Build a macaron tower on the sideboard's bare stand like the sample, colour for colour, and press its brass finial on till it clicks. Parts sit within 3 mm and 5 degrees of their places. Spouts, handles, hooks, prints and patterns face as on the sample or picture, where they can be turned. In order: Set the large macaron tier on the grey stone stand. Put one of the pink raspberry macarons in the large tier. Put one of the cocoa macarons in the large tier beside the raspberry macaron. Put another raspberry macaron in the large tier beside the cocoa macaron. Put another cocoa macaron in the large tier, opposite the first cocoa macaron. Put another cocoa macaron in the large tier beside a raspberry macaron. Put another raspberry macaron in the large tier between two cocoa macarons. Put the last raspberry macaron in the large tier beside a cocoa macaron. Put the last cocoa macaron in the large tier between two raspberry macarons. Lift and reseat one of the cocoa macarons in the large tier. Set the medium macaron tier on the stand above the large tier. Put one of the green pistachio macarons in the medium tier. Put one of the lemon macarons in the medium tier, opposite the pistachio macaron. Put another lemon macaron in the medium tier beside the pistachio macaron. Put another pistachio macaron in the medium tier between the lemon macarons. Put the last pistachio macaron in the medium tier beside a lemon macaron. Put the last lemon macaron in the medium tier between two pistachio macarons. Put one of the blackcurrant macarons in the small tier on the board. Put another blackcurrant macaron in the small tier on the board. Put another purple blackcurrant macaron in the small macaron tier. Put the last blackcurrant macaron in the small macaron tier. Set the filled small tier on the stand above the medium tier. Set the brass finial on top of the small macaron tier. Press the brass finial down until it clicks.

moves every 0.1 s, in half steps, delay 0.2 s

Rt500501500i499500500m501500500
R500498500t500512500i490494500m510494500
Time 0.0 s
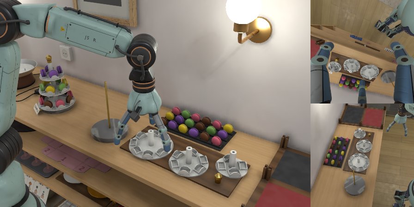C528 R491626438500600500427499569142t500418647i571541647m429541647e407544444

hold
R500498500t500511499i491495499m509495499
R500498500t500507499i491495499m509495499
Rt500506500i490495500m510495500
Rt500505500i490494500m510494500
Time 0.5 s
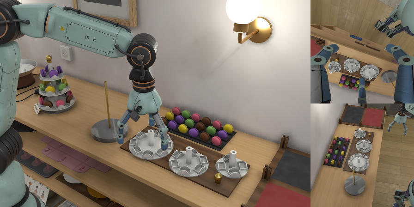C528 R491626438500600500427499569124t500430647i561535647m439535647e407544444

Rt500506500i489494500m511494500
Rt500507500i490494500m510494500
Rt500508500i490494500m510494500
Rt500508500i490494500m510494500 B500500501
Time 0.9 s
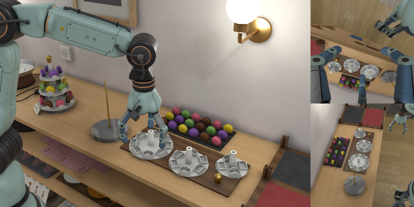C528 R491625438500600500427499569098t500439646i547528647m453528647e407544444

Rt500508500i490494500m510494500 B500499505
Rt500509500i490494500m510494500 B500498511
Rt500510500i490494500m510494500 B500496517
Rt500512500i490494500m510494500 B500495523
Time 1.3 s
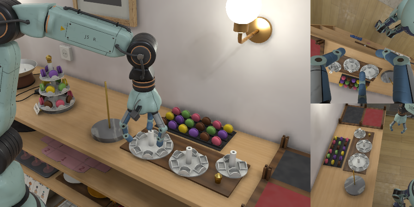C528 R491625439500600500427499568077t500447646i537522647m463522647e407544444

Rt500512500i496497500m504497500 B501493530
Rt500512500i496497500m504497500 B501492536
Rt500512500i496498500m504498500 B501491542
Rt500503499i493496498m507496498 B501490548
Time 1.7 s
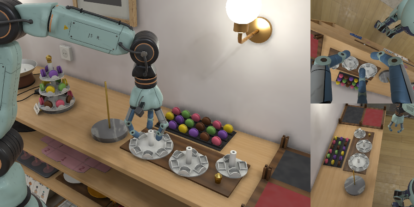C528 R493625444500600500423500563051t500461647i527515647m473515647e408544443

Rt500502500i498499500m502499500 B501489553
Rt500505499i493496498m506496498 B501488558
Rt500515495i485492493m515492493 B501487561
Rt500501500i500501500m500501500 B502486565
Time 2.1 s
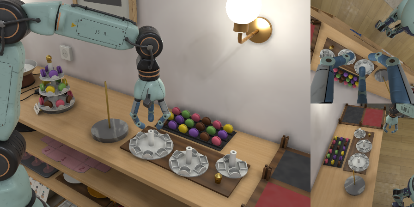C528 R495625456500600500414500552038t500469646i522512646m478512646e411544444

Rt500498501i506504502m495503502 B502486569
B502485574
Rm495503502 B502484576
Rt500500501i502501501 B502483580
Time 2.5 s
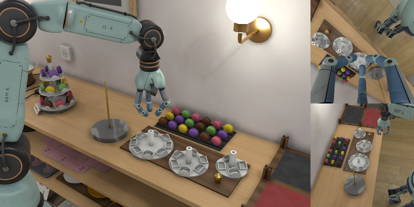C528 R494625474500600500406500534029t500475645i518511645m482511645e414544445

B502482582
B502483581
B502482584
B502482584
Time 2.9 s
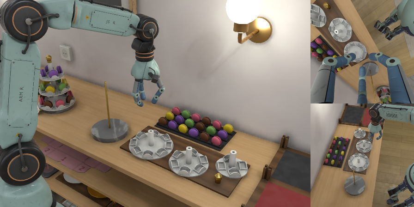C528 R489625494500600500401500510037t500473647i523514647m477513646e419544447

B503482585
B503482586
B502482585
B502483581
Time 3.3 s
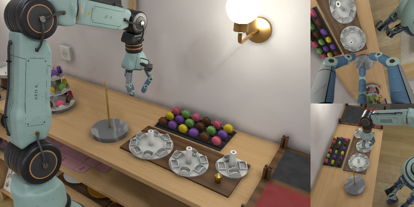C528 R479625514500600500401500485037t500473647i523514647m477513646e422544450

B502483580
B502484578
B502484576
B502485571
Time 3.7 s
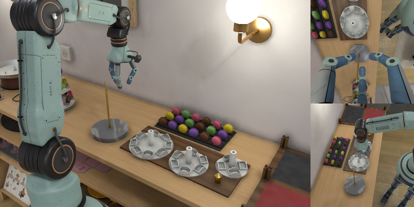C528 R464625530500600500408500461037t500473647i523514647m477513646e425544455

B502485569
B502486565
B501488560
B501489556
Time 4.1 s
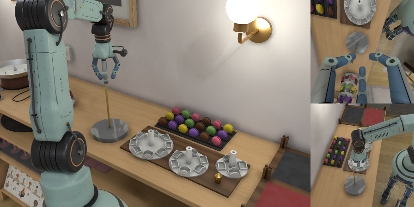C528 R447625541500600500419500441037t500473647i523514647m477513646e426544459

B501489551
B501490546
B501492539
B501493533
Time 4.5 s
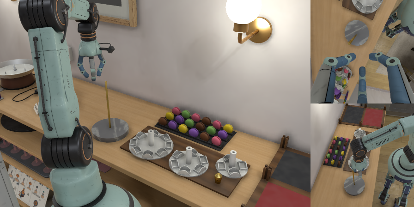C528 R433625546500600500430500428037t500473647i523514647m477513646e427544462

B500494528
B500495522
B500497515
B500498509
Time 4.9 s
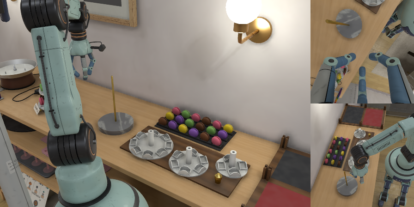C528 R424625549500600499439500421037t500473647i523514647m477513646e427544464

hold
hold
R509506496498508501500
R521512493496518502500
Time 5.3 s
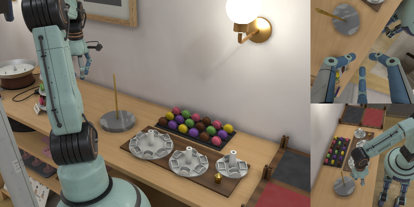C528 R421625549500600499441499419037t500473647i523514647m477513646e427544465

R532520488495528504500
R537524485496532506500
R541526484496536506500
R542524486495536504500
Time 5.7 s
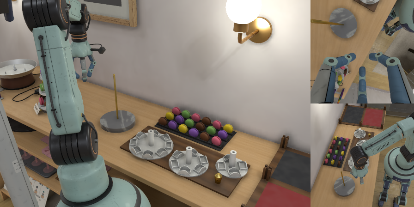C528 R425628548498600497432497427037t500473647i523514647m477513646e427544465

R542524486495536504500
R541526484496536506500
R541526484497536508500
R541526484497536508500
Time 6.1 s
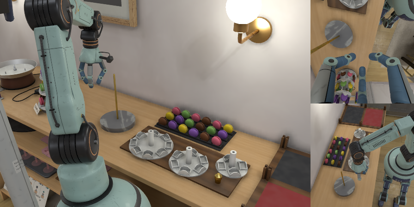C528 R434633544493600495415491448037t500473647i523514647m477513646e429544465

R541526484496536506500
R541526484498536505500
R541526484499536507500
R541526484499536507500
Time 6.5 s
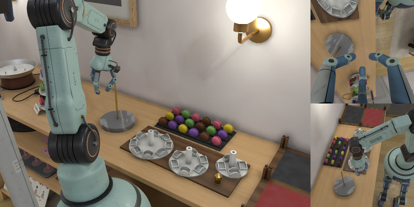C528 R443639541486599496405485474037t500473647i523514647m477513646e431544466

R541524484499536507500
R541524484501534506500
R540526482501534506500
R543526483501536506500
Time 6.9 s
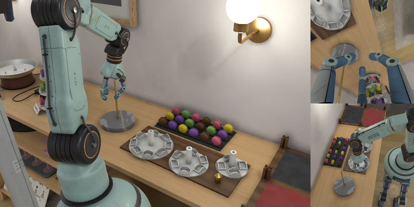C528 R453645537479598501402479505037t500473647i523514647m477513646e434544466

R541524484501536506500
R540526482503536507500
R540526482503536507500
R540526482502536505500
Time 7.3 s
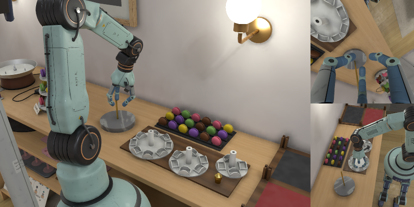C528 R461650534475597507407474527037t500473647i523514647m477513646e437544467

R541526484502536505500
R541524484504536505500
R540526482504536505500
R538526483505536506500
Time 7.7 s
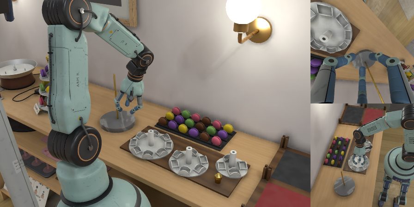C528 R470656530473595516420468551037t500473647i523514647m477513646e441544468

R541526484507536506500
R538526483506536504500
R538526483506536504500
R538524483506536504500
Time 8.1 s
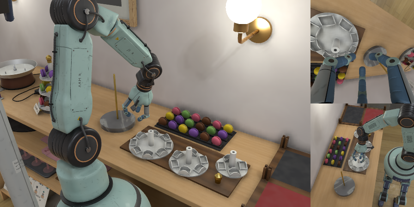C528 R479661527475593528438462569037t500473647i523514647m477513646e445545469

R540526482505536502500
R538526483505534502500
R533520485505530502500
R524514489504522500500
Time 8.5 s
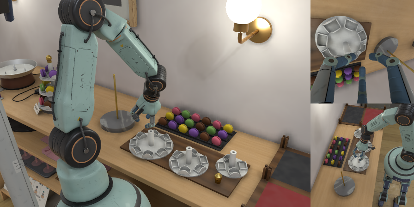C528 R487667523481591538460458581037t500473647i523514647m477513646e450545469

R511508495
R504502498500504500500
R500500500
hold
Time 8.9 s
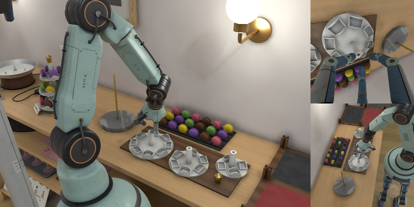C528 R493670521487589543474455585037t500473647i523514647m477513646e454546469

hold
hold
R501510497t500499500i501500500m499500500
R502522495
R502534495
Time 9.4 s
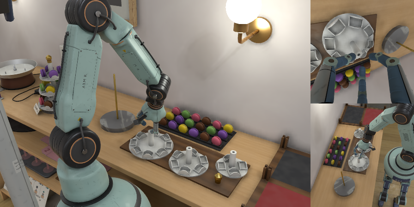C528 R493671521487589543475455586037t500473647i523514647m477513646e454546470

R501542497
R500538500
R500528500
hold
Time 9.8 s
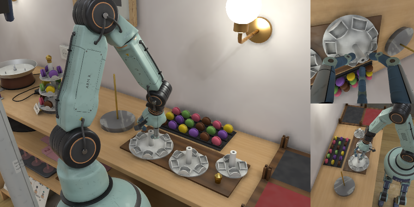C528 R493677520487589543475455586039t500473647i524514647m477513647e459548473

R500504500
hold
hold
hold
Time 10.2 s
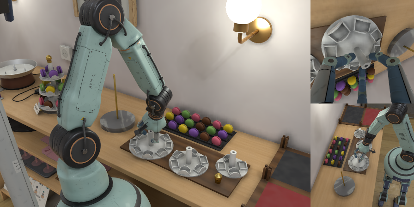C528 R493681520487589543475455586039t500473647i524514647m476513647e462550475

hold
Rt500506500i495497500m504498500
hold
Rt500506500m504498500
Rt500506500i495497500m504498500
Rt500505500i495497500m504498500
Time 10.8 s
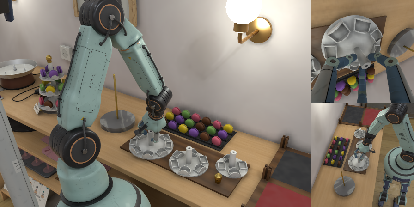C528 R493681520487589543475455586031t500478647i520512647m479512647e462550475

Rt500506500i495497500m504497500
Rt500506500i499500500m502499500
Rt500506500i500500499m500500499
Rt500501499i496498498m503499499
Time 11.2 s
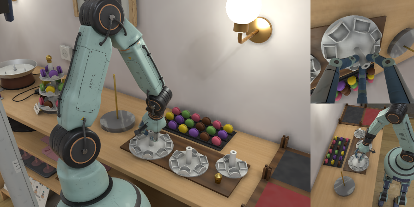C528 R493681520487589543475455586021t500484647i517509648m482510647e462550475

Rt500503497i491495496m508496496
R500500500t500505497i489494496m511494496
Rm510495496
R500494500t500505498
R500486500
R497468503500496500500
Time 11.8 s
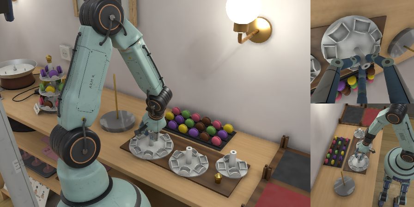C528 R493681520487589543475455586018t500486646i516508647m483509647e462550475

R493448510500488500500i490497496
R487428519499480498500m509497496
R477412532497474499500
R471406542498470501500
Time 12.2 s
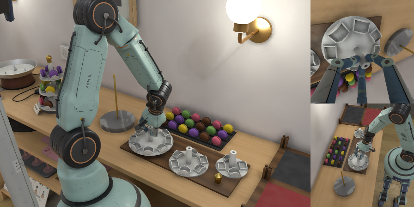C528 R492673522484589542470455584018t500486646i516508647m483509647e454546470

R470402546498468501500
R469402547500468500500
R467404548500468500500
R469402547499468498500
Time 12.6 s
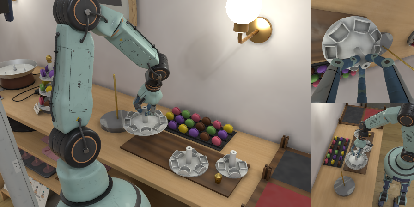C528 R486652531476590536451457576018t500486646i516508647m483509647e444544465

R470400546499470498500
R470400546498470501500
R468402545498470501500
R462414552500468500500
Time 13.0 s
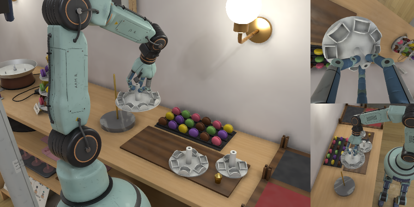C528 R480633540471591530436458565018t500486646i516508647m483509647e441543464

R453434565500466500500
R444462576500466500500i489498495m510498496
R436490582500468500500
R436506577500470500500
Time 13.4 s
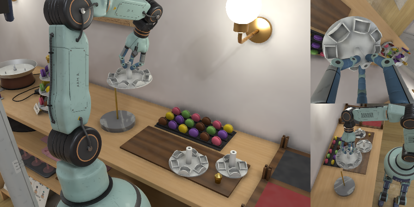C528 R469614553465592519420460545018t500486646i516508647m483509646e442545472

R446512564500476500500
R461510546503482501500t500504498
R476506529503490501500
R487504515501494502500
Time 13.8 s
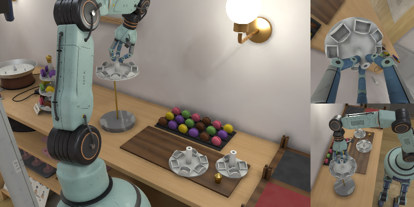C528 R456615568462592511412461528017t500487646i516508647m483509647e444550483

hold
hold
hold
hold
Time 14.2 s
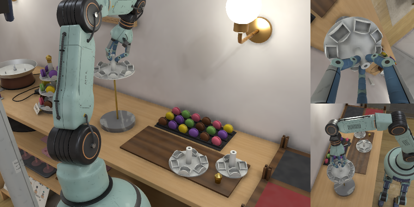C528 R454616571461592509412460524017t500487646i516508647m483509647e444551485

R500504500500502500500t500503499
R500508500
R500508500500502500500
R500508500
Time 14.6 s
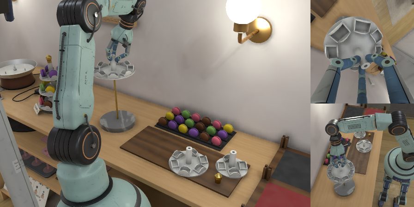C528 R454617571461592510412460525018t500487646i516508647m483509647e444551485

R500508500
R500508500
R500508500
R500508500m510498496
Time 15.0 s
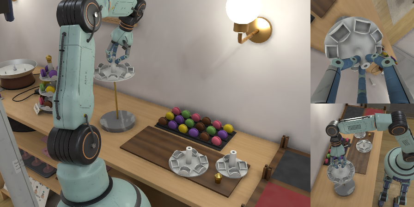C528 R454618571461592510412460526018t500487646i516508647m483509647e444551485

R500508500
R500506500
Ri489499495
hold
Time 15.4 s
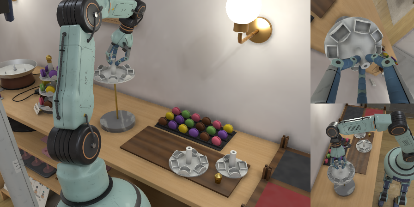C528 R454620571461592510412460526018t500487646i516508647m483509647e444551485

hold
R502506499i489498496
R502518499
R500534500500502500500
